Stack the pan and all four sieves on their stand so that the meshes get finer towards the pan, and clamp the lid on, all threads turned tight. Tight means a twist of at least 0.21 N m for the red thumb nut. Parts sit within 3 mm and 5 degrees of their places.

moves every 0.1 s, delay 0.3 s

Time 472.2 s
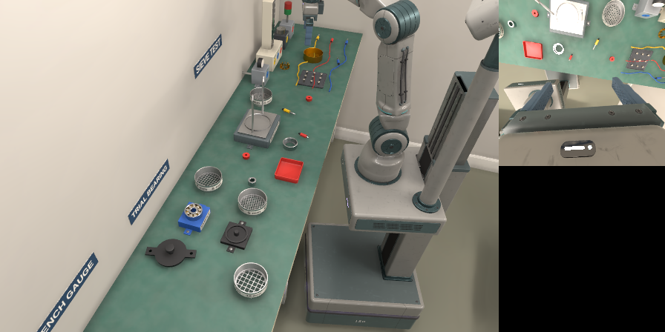C546 R548678586500600499507501600110e596629513

hold
B499500502
B498500508
B496500516
B494500526
B492500533
R500500499 B490500541
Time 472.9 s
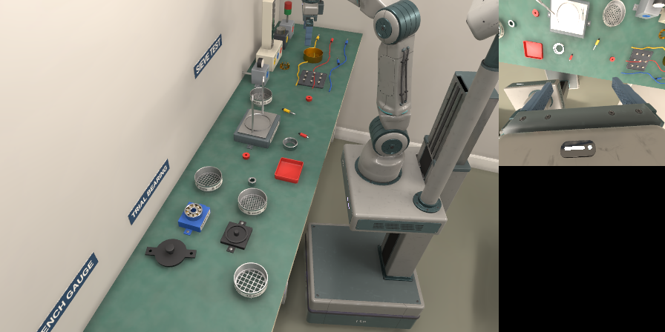C546 R547678585500600499506501600110e596629513

B488499548
B486499555
B484499560
R500500500 B483499565
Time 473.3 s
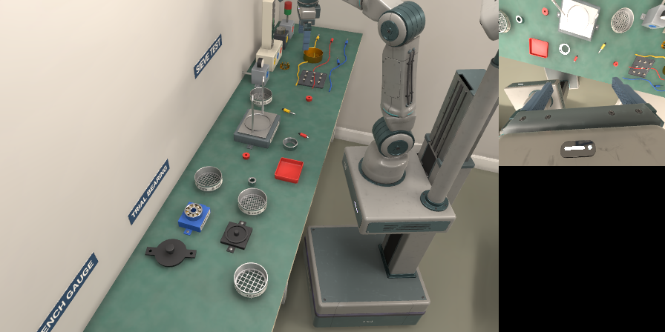C546 R543679576500600499496501600110e598629510

B482499571
B481499576
B480498579
R500499500 B479498583
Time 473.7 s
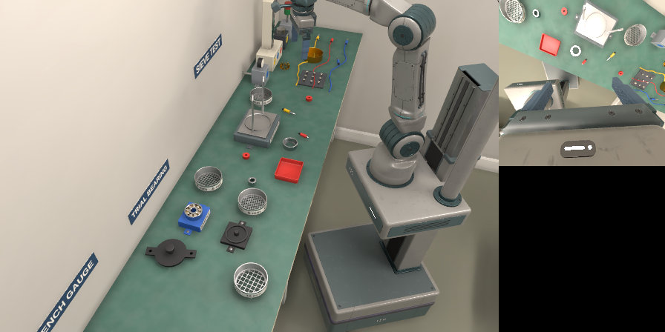C546 R538678560500600499478501598110e604629506

B478498585
B478498586
B478498587
B478498587
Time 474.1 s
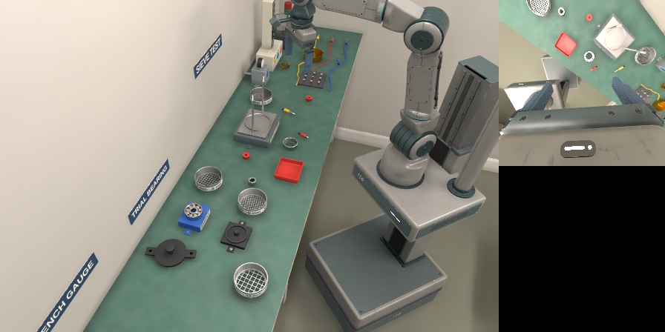C546 R536678539500600499456501590110e612629501

B478498585
B478498584
B479498582
B480498579
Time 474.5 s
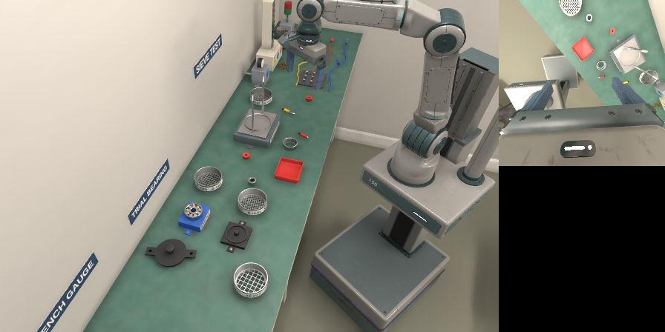C546 R539678515500600499435501576110e623629498

B481498574
B481498570
B483499565
B485499559
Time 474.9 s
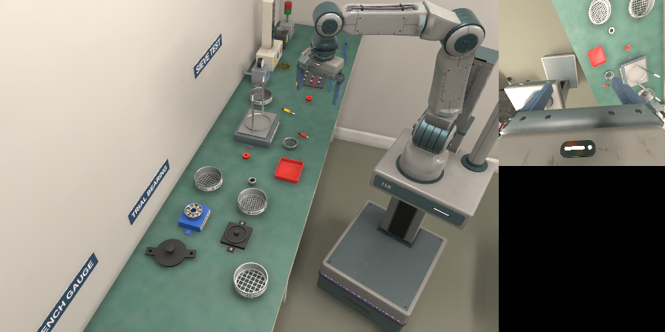C546 R549678493500600499417501556110e635629498

B487499553
B488499548
R500500501 B489499541
B491499533
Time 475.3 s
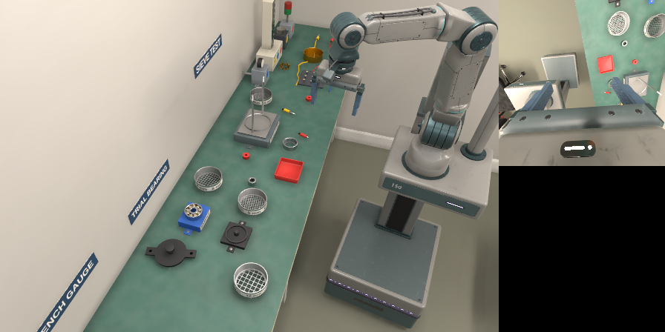C546 R557678481501600499410501543110e641629500

B494499524
B496499516
R499500500 B498499509
B495499502
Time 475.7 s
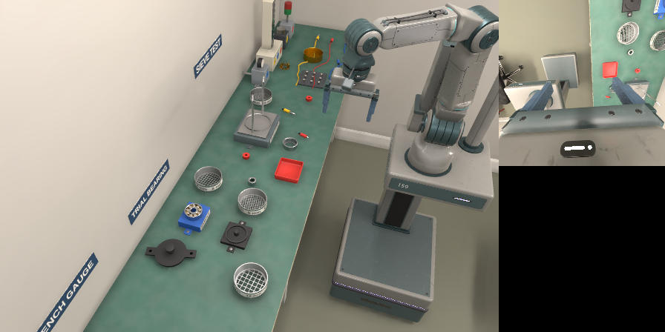C546 R564678474501600500405501532110e646629502

B485499494
B470500487
B455500478
R500500504 B445501471
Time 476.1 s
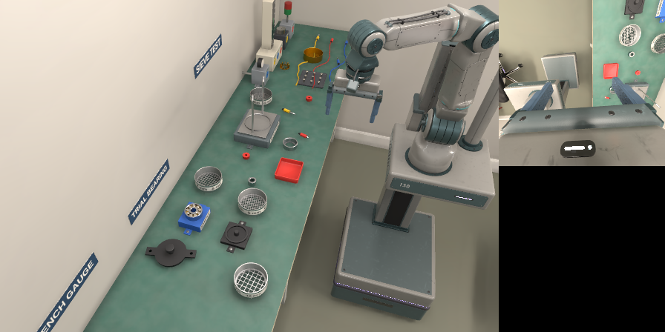C546 R566678473501600500405501530110e647629503

R500500502 B440502469
B439502468
B443502472
B451502477
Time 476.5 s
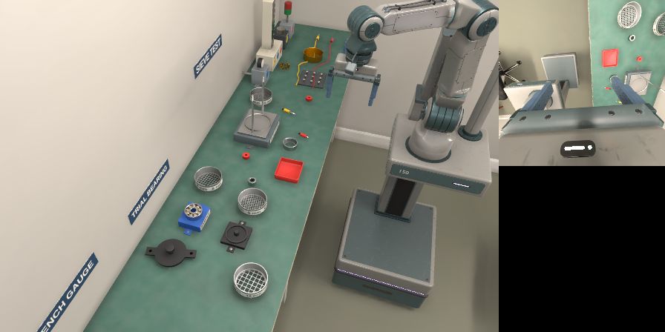C546 R569679496501600500406501534110e652629519

B463502481
B478501489
hold
R500501497
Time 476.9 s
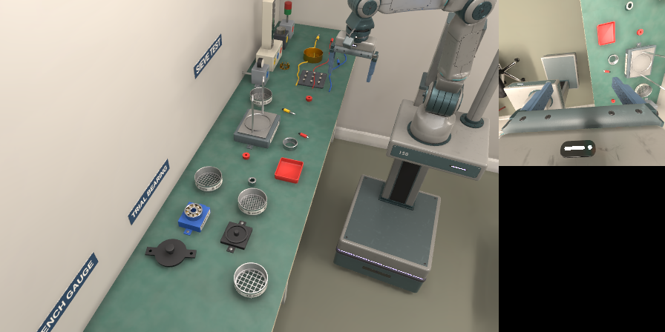C546 R574678525500600499409501541110e658629543

hold
hold
R500499501
hold
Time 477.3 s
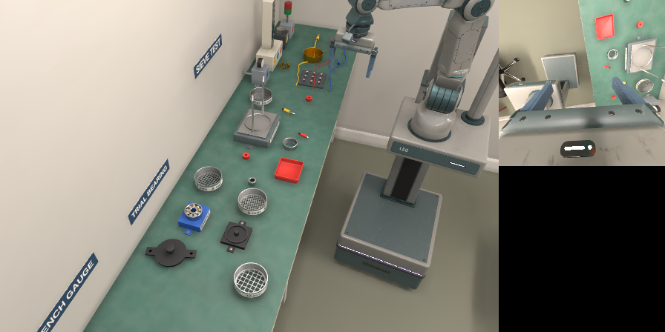C546 R575679529501600499410501543110e660629548

hold
hold
B500500500
hold
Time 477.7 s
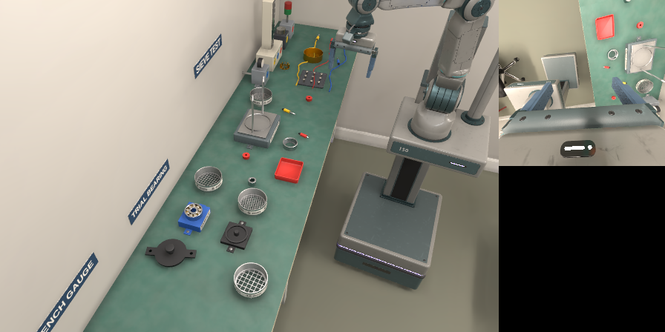C546 R575678529501600499409501542110e660629548

R498500501
R495500503501501501500
R492500505501503501500
R490499506501504501500
R487500508502504501500
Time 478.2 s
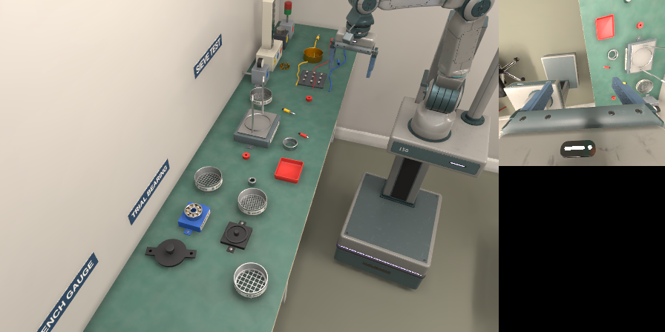C546 R575678529501600499409501542110e660629548

R485500511502504502500e490503494
R482501513503505502500e488503495
R479501517503506502500e485504494
R476503518503507502500e482505492
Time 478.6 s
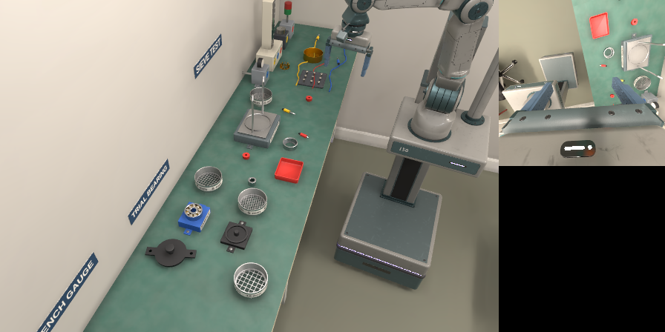C546 R571678532499600501412498547110e657630545

R475504521503507502500e480507493
R474505526503508502500e477508494
R472507529504508502500e474509496
R470509533504509501500e471510499
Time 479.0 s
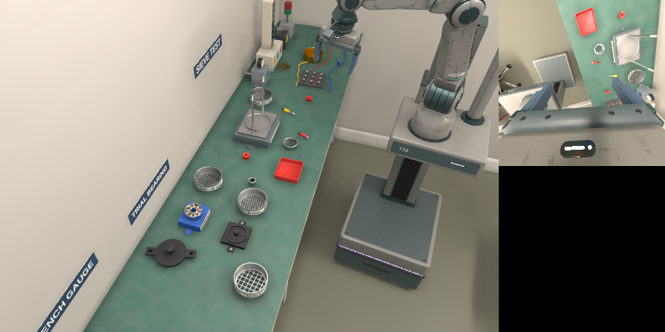C546 R562679538497600506416494554110e651632542

R469511538504509501500e468511502
R470513543503510501500e467513506
R471516548503510501500e466515510
R472518552503510500500e465516514
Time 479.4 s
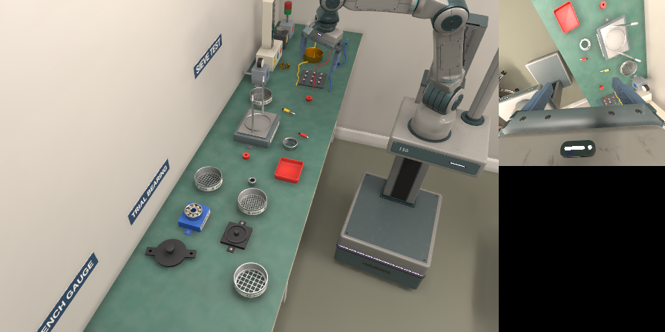C546 R551681550496599511423489563110e640636540

R473521557502510500500e464517519
R477523562502511500500e465519525
R481526566501511499500e467521530
R485527570500511499500e469522536
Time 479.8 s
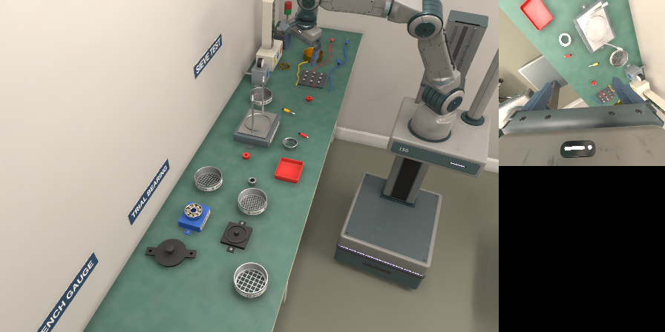C546 R539688570497599516433486573110e626642544

R489529573500511500500e473522539
R495531576500511500500e477523542
R501532576499511500500e481524546
R506533578498511500500e485525549
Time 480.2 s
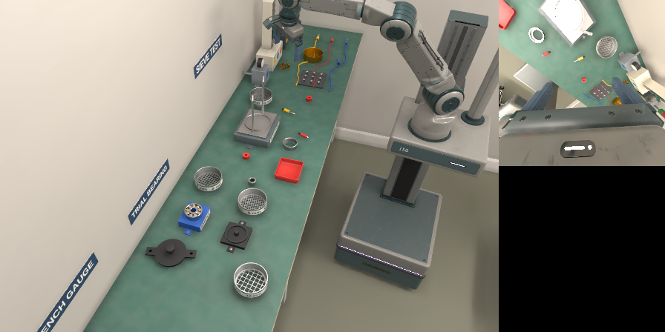C546 R530698597502598518445486582110e611651557

R511533578498511500500e490526550
R517533576498511501500e495525550
R522534573497511501500e501525550
R527533571497511501500e505525549
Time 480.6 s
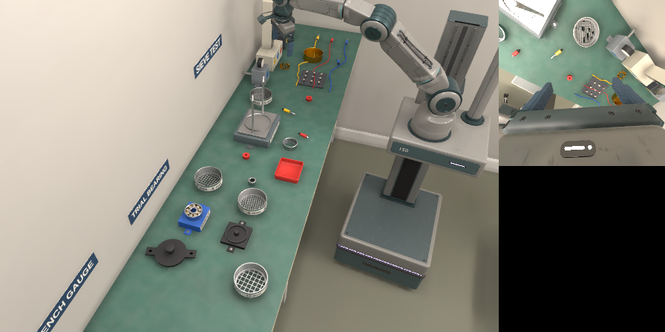C546 R530712629505599515459488590110e603661576

R530532568497510501500e509525548
R533531563497510502500e512523545
R535529559498510502500e515522541
R536527554498510502500
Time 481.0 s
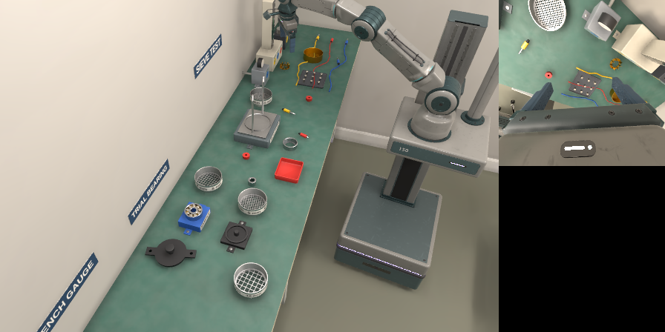C546 R539726660507599510474492596110e602672597

R536525549498509502500
R536523543498508503500
R534521538498508503500
R532518533498507502500
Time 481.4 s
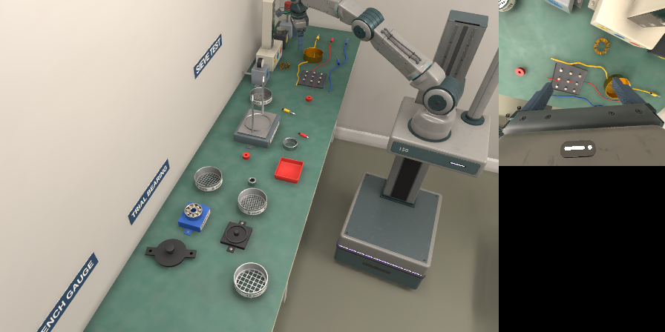C546 R553738685506600506489495599110e608682615

R528517528498506502500
R525513522499505502500
R521510518500504501500
R515508513499503501500
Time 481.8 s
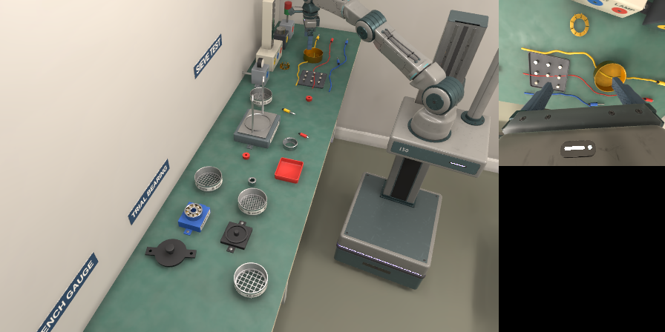C546 R568747701502600502500498600110e615690627

R510506509
R505502504500501500500
hold
hold
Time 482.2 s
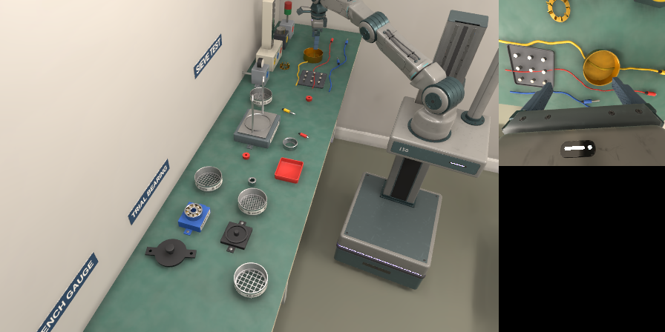C546 R577752709500600500506500600110e620694633

hold
hold
R500502500500500500460
R500506500500500500460
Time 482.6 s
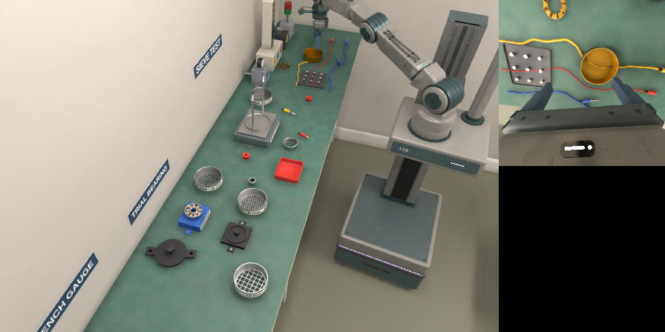C546 R578753710500600500507500600110e621695634

R501516500500500501460
R500526500500500501460
R500528500
R500525500e501505502
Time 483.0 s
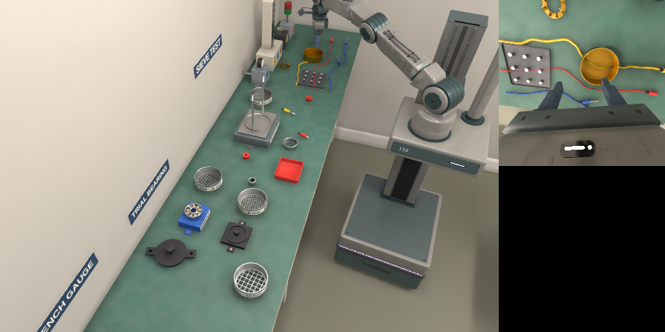C546 R578754710500600500507500600059e621695634

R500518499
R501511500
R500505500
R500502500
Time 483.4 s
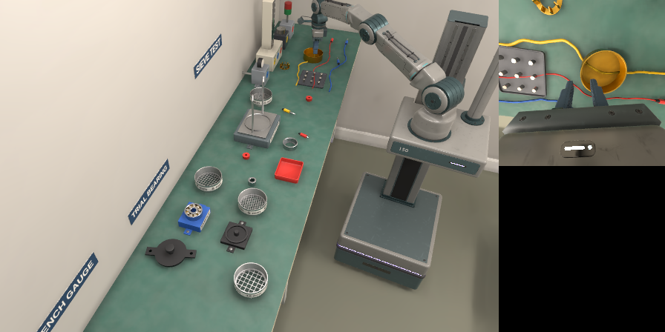C546 R578766710500600500507500600030e621696634

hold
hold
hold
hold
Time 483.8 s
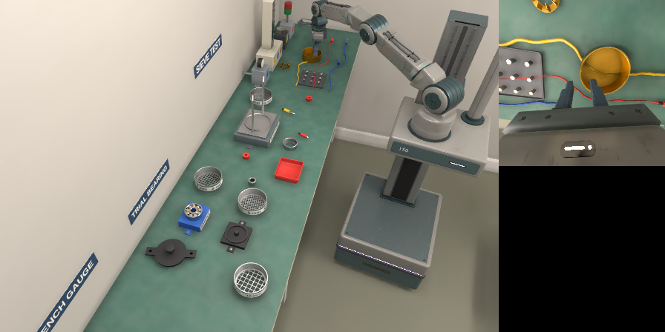C546 R578768710499600500507500600030e621697634

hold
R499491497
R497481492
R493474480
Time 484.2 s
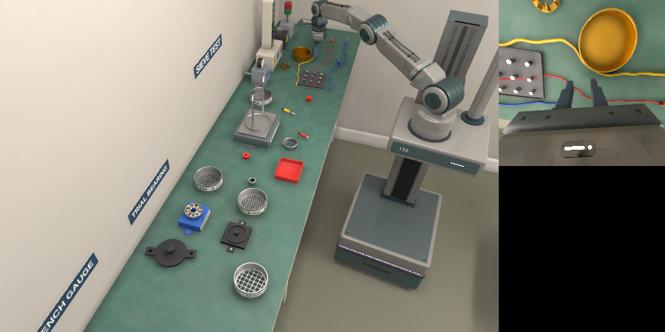C546 R578768710500600500507500600030e621697634

R489473468
R484473454
R481475444
R479478438
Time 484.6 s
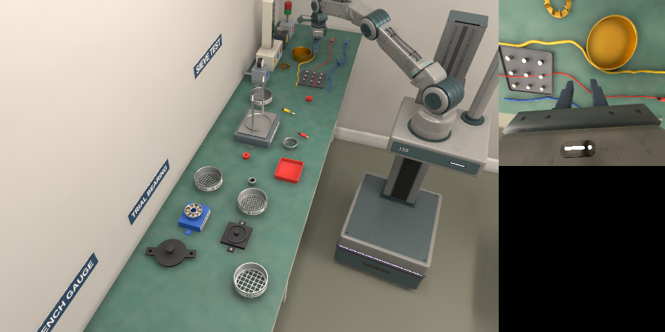C546 R576760705499600500507500600030e620690631

R479481436
R479484436
R478486436
R478488435
